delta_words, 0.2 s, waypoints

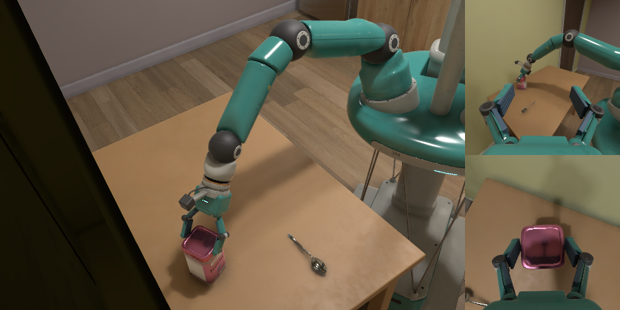R -148 776 543, -32 83 -46, -83 -2 56, 79. L 393 496 594, -95 7 29, 30 7 95, 96. Camera 890, -7 68 73, 100 10 0

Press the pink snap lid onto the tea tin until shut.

R down 8 tipnear 1 close 15 L right 0
